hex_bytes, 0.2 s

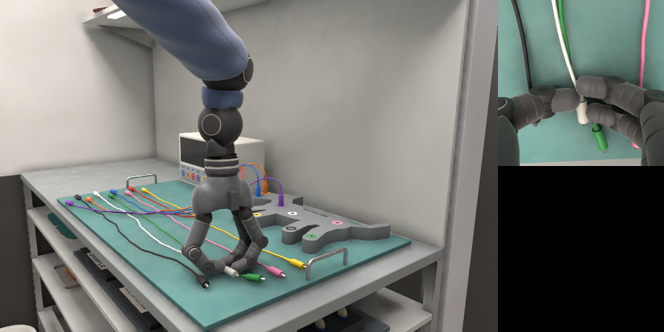R -42 326 676, 3 100 -7, 88 1 48, 0, tips 0 -12 157, 15 4 159, -15 16 159. Base. Camera 1230, 0 19 98, 100 0 0

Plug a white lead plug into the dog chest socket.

8078297667D583D83EFFB800800800800800800800800800800800800
